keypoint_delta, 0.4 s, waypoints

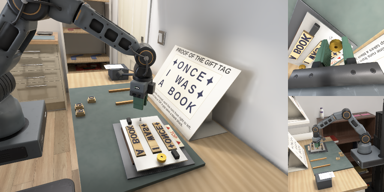R 11 324 577, -1 100 1, 34 0 94, 27. Base. Camera 421, 4 45 89, 100 -8 0

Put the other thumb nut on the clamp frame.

R507511481509500507490501486 B500500500
